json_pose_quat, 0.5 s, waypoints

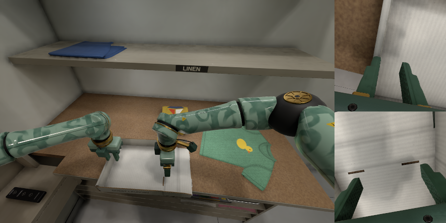R 417 33 89, 0 0 -100, -100 -9 0, 86. L 427 274 67, 0 1 -100, 4 -100 -1, 29. Base. Head 6 40. Camera 150 7 583, 76 8 -64, 10 -100 0
{"right": {"position": [0.417, 0.033, 0.089], "rotation": [0.000, -0.737, 0.676, -0.002], "gripper": 0.086}, "left": {"position": [0.427, 0.274, 0.067], "rotation": [0.007, -1.000, -0.019, -0.002], "gripper": 0.029}, "base": [0.000, 0.000, 0.000], "head": [0.098, 0.701]}

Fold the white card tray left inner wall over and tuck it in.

{"right": {"position": [0.428, 0.027, 0.089], "rotation": [0.001, -0.737, 0.676, -0.001], "gripper": 0.073}, "left": {"position": [0.426, 0.274, 0.060], "rotation": [0.003, -1.000, -0.018, 0.000]}}
